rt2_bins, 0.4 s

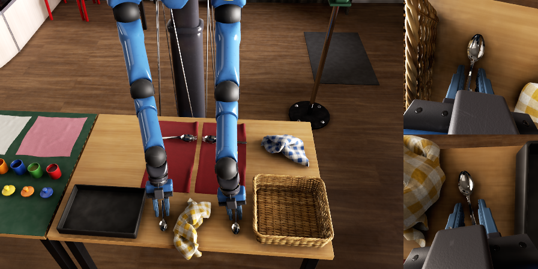R 774 14 23, 45 8 -89, 18 -98 0, 28. L 767 285 24, 19 17 -97, 4 -98 -17, 23. Base. Camera 1457 268 1156, -69 -9 -72, -10 99 -3

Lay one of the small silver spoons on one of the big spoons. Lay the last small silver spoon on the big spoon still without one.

0 128 128 124 128 128 128 179 127 128 124 128 128 128 192 128 128 128
